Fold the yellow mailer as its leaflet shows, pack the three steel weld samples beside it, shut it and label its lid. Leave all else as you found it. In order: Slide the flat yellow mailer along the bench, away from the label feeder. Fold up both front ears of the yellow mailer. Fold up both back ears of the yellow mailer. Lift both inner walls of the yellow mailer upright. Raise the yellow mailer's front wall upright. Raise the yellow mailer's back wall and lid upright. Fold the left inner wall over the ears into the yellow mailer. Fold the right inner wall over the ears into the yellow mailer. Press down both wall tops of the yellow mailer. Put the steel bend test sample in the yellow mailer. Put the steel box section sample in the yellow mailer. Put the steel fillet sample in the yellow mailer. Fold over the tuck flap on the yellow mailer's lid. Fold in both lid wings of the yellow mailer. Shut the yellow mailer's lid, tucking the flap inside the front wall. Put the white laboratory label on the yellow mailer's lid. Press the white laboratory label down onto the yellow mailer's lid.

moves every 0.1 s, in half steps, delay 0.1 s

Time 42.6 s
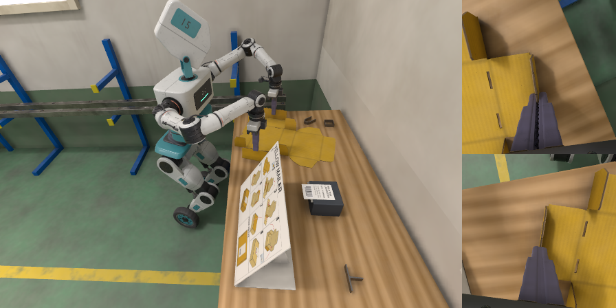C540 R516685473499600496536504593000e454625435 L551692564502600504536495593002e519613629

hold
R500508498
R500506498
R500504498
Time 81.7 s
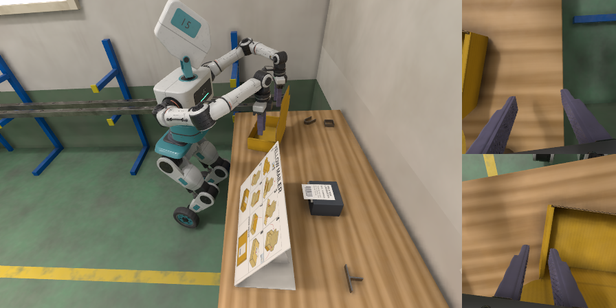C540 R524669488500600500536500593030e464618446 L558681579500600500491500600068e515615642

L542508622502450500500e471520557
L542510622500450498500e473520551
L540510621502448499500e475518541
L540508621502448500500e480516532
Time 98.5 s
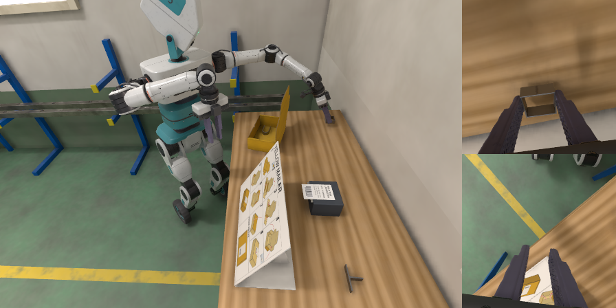C540 R473643442500600500579500561030e400592438 L628695544545589492516500599049e548616602

L442404494503502521500
L430400499504504524500
L412424523505504522500
L395454550504504517500
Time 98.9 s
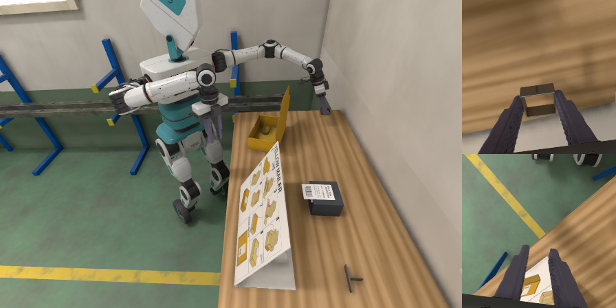C540 R473643442500600500579500561030e400592438 L616677543532594493518501598049e547609606

L386480568503504513500
L386494575503504513500
L386500575503504513500
L386500575503504511500
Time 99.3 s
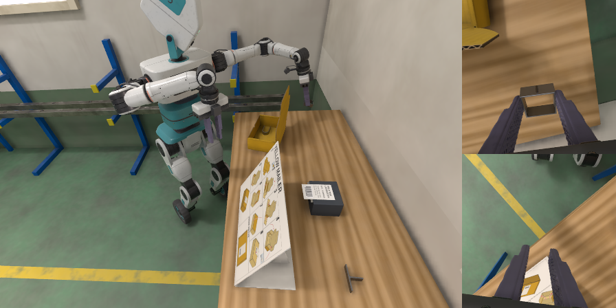C540 R473643443500600500579500561030e400592438 L593671556523597495521500598049e540613624

L386500576503504511500e441544572
L386500575503504513500e438550565
L383500565503506513500e436550558
L387500548504506509500e443530546
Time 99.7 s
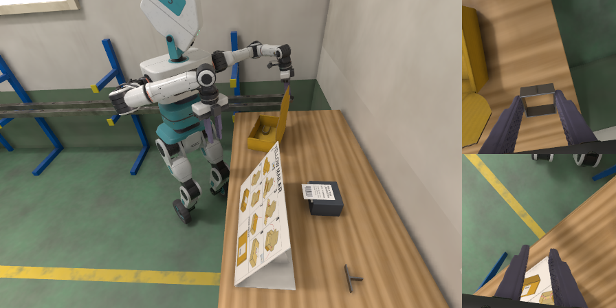C540 R473643442500600500579500561030e400592438 L569670571516599495524501597049e527623640

L416500481501506502500e492494508
L448500413499506496500
L470502375498506491500
L477502369497506489500
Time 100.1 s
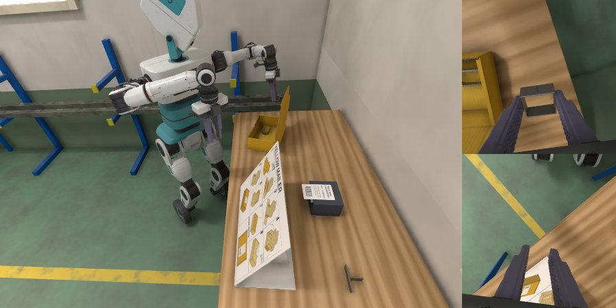C540 R473643443500600500579500561030e400592438 L551670568515599495528500596049e525623642

L480502367495506488500
L483504370493506488500
L489524386489504477500
L496550408486504466500e534488416
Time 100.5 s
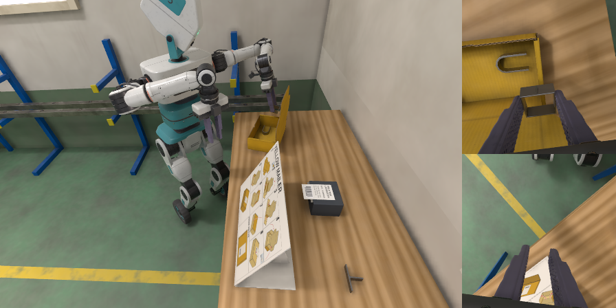C540 R473643442500600500579500561030e400592438 L547671540524597493532499595049e542611619

L504584443486504472500e520510445
L513608474489504485500e509530473
L514602493e503532486
L511576499
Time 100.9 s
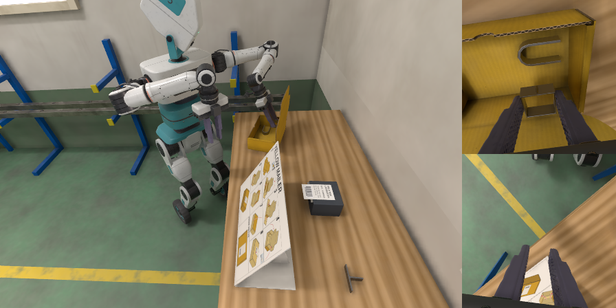C540 R473643442500600500579500561030e400592438 L548688526542590485534500594049e548612604

L506544500
L504524499500500498512
L502510500
hold
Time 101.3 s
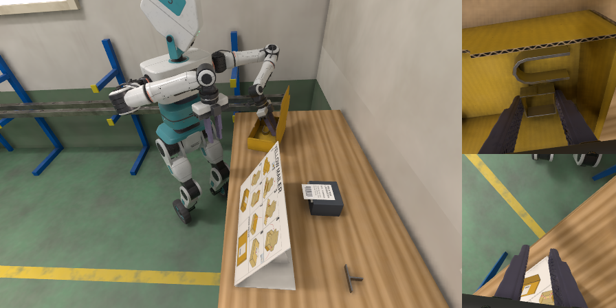C540 R473643442500600500579500561030e400592438 L549700526542589484535500594049e548616602

hold
hold
hold
L500496500
